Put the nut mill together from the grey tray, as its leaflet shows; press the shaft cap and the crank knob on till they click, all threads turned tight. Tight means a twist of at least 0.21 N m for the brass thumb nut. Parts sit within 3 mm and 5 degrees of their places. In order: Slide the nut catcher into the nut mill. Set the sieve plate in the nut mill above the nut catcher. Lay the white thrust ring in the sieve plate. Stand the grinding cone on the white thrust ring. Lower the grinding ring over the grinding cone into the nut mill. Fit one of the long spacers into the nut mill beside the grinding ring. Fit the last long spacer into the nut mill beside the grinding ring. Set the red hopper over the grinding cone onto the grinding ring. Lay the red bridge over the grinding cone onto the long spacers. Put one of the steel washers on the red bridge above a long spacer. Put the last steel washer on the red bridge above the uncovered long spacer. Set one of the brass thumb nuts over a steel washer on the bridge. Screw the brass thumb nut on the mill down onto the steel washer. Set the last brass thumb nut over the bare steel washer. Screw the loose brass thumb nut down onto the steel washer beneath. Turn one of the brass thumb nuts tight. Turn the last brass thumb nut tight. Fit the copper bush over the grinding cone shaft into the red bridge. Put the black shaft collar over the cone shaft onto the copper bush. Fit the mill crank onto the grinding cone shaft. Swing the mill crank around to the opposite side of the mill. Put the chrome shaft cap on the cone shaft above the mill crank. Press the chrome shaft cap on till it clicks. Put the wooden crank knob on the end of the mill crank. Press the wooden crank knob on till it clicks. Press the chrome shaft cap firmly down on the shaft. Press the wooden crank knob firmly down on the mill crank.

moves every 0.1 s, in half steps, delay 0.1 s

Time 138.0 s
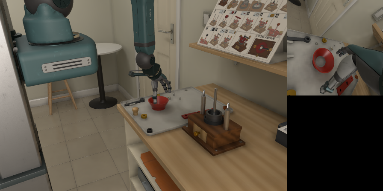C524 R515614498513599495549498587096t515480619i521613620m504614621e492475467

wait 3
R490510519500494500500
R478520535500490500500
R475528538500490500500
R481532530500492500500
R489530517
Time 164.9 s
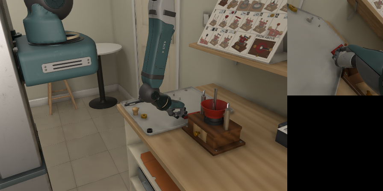C524 R529631467515598510583483553000t533578594i529611621m506540564e512497451

R499502503
R498502511500496500500
R495502523500494500500
R495502529500492500500i500498501
R497502533500492500500
R499502534498492501500
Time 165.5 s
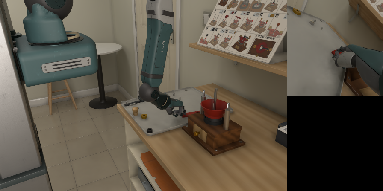C524 R529632472515598511580482557000t533578594i527610621m506540564e510498454

R501502534499494503500
R504502535499494503500i502499500
R506502534498494501500
R508502535498494501500i503499500
R509502533498494501500
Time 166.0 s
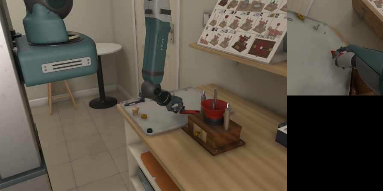C524 R530631481514598511577482561000t533578594i528609621m506540564e507497457

R509502533
R509504533499496503500i502500500
R508504533499496503500
R505502532498494501500
R502498531500494500500i499500500
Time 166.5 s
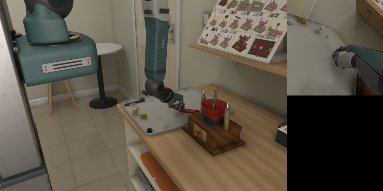C524 R532632489513598511574483565000t533578594i530609621m506540564e505497460

R503498527500496500500i499501500
R502500516i499501500
hold
hold
hold
hold
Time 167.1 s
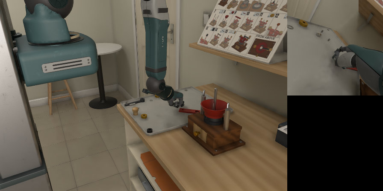C524 R532632492513599512574483565000t533578594i529610621m506540564e504497461

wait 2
R500478500
R500458500
R500448500
R500454500
R500464500
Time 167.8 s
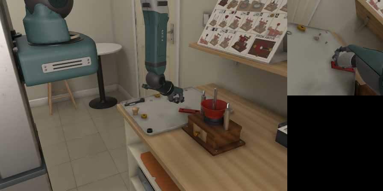C524 R532624492513598512574483565000t533578594i529610621m506540564e503488461

R500476500
R500488500
hold
R500500500
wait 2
Rt500493508i498499501
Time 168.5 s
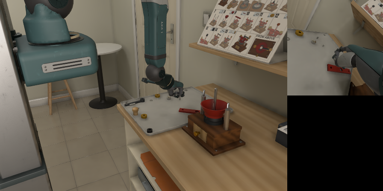C524 R532619492513599512574483565000t533578594i529610621m506540564e502484460

Rt497472524i493498501m500501503
Rt491444531i491497502m500501505
Rt484422521i491496502m500502508
Rt486442508i492497501
Rt490461497m500502505
